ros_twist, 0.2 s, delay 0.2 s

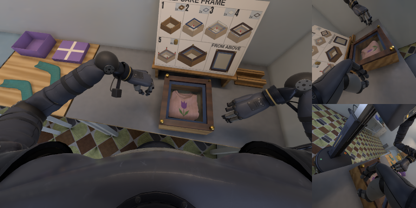R 278 -318 919, 15 7 -99, -40 92 1, 28, tips 14 25 125, 24 68 125, 6 68 126, -10 40 66, -21 39 60. L 394 52 910, -1 1 -100, -16 99 1, 3, tips 15 -38 124, 23 -56 126, 6 -56 125, -10 -40 66, -21 -39 59. Base. Head 0 66. Camera 110 0 1418, 41 0 -91, 0 -100 0

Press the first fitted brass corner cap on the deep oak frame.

right_twist: {linear: {x: 0.026, y: -0.043, z: -0.001}, angular: {x: 0.03, y: -0.09, z: -0.02}}
right_gripper: {position: 0.028}
right_thumb: {thumb_x: 0.000, thumb_y: 0.000, thumb_z: 0.000}
right_index: {index_x: 0.000, index_y: 0.000, index_z: 0.000}
right_middle: {middle_x: 0.000, middle_y: 0.000, middle_z: 0.000}
right_ring: {ring_x: 0.000, ring_y: 0.000, ring_z: 0.000}
right_little: {little_x: 0.000, little_y: 0.000, little_z: 0.000}
left_twist: {linear: {x: 0.121, y: -0.103, z: 0.019}, angular: {x: 0.02, y: 0.03, z: -0.05}}
left_gripper: {position: 0.002}
left_thumb: {thumb_x: 0.000, thumb_y: 0.000, thumb_z: 0.000}
left_index: {index_x: 0.000, index_y: 0.000, index_z: 0.000}
left_middle: {middle_x: 0.000, middle_y: 0.000, middle_z: 0.000}
left_ring: {ring_x: 0.000, ring_y: 0.000, ring_z: 0.000}
left_little: {little_x: 0.000, little_y: 0.000, little_z: 0.000}
cmd_vel: {linear: {x: 0.000, y: 0.000}, angular: {z: 0.00}}
head: {pan: 0.00, tilt: 0.00}
